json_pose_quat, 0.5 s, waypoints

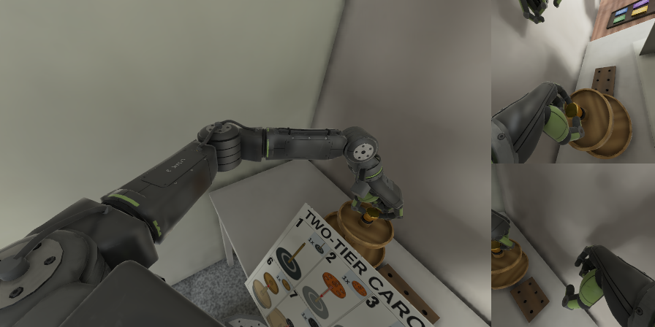R 420 -351 303, 5 20 -98, 98 -18 1, 26, tips 16 19 106, 17 75 108, 6 44 74, -10 40 66, -22 39 59. L 490 -124 185, 0 0 -100, -9 100 0, 15, tips 20 -26 107, 17 -67 108, 6 -45 63, -10 -43 56, -22 -41 51. Base. Camera 96 36 641, 63 34 -70, 48 -88 0
{"right": {"position": [0.420, -0.351, 0.303], "rotation": [0.061, -0.763, -0.638, -0.082], "gripper": 0.026, "thumb": [0.016, 0.019, 0.106], "index": [0.017, 0.075, 0.108], "middle": [0.006, 0.044, 0.074], "ring": [-0.010, 0.040, 0.066], "little": [-0.022, 0.039, 0.059]}, "left": {"position": [0.490, -0.124, 0.185], "rotation": [0.002, -0.044, 0.999, -0.002], "gripper": 0.015, "thumb": [0.020, -0.026, 0.107], "index": [0.017, -0.067, 0.108], "middle": [0.006, -0.045, 0.063], "ring": [-0.010, -0.043, 0.056], "little": [-0.022, -0.041, 0.051]}, "base": [0.000, 0.000, 0.000]}

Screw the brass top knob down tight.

{"right": {"thumb": [0.016, 0.018, 0.107], "index": [0.016, 0.076, 0.108], "ring": [-0.010, 0.041, 0.066]}, "left": {"position": [0.488, -0.123, 0.184], "rotation": [0.000, 0.004, 1.000, -0.001], "gripper": 0.001, "thumb": [0.017, -0.040, 0.101], "index": [0.020, -0.053, 0.100], "middle": [0.006, -0.044, 0.063], "ring": [-0.010, -0.044, 0.056], "little": [-0.021, -0.041, 0.052]}}
